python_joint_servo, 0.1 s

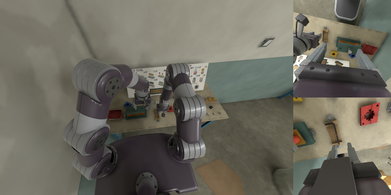R joints 0 42 28 107 -4 3 7, 375 -192 94, -1 0 -100, -5 -100 0, 35. L joints -37 24 5 114 0 36 38, 349 -32 288, 0 0 -100, 0 100 0, 94. Torso joints 862. Camera 14 -11 886, 56 -8 -82, -14 -99 0
right.servo_j([0.006, 0.724, 0.492, 1.875, -0.075, 0.057, 0.116])
right.gripper.move(0.035)
left.servo_j([-0.654, 0.425, 0.096, 1.989, -0.002, 0.632, 0.656])
left.gripper.move(0.094)
torso.move(0.862)

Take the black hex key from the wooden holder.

right.servo_j([-0.047, 0.818, 0.518, 1.778, 0.094, 0.033, 0.009])
left.servo_j([-0.655, 0.425, 0.096, 1.989, -0.001, 0.633, 0.656])
